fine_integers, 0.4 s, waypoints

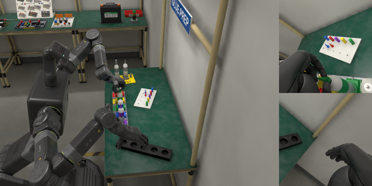R 449 -369 1023, 0 0 -100, 100 9 0, 96, tips 15 -12 123, 21 106 124, 4 106 125, -13 107 122, -28 104 102. L 412 216 895, 0 8 -100, -81 -58 -5, 3, tips 17 -33 106, 19 -57 108, 7 -45 64, -10 -42 57, -22 -42 52. Base. Camera 401 -1155 1898, 8 80 -60, 99 -10 0
44890,-36893,102284,21151,23200,19,9600,1496,-1203,12307,2111,10564,12424,395,10632,12533,-1254,10668,12163,-2815,10436,10223,41231,21605,89534,-27326,14013,577,276,1741,-3349,10631,1872,-5725,10806,674,-4525,6351,-1007,-4241,5662,-2221,-4159,5175,0,0,0

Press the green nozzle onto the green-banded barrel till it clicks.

44873,-36873,102291,21157,23206,0,9600,1492,-1200,12307,2112,10562,12425,393,10631,12533,-1256,10666,12164,-2816,10434,10224,41154,21680,87959,-27344,14029,702,0,1967,-5036,9670,2193,-4008,9733,674,-4524,6250,-1007,-4342,5560,-2115,-4071,5159,-3,-25,0
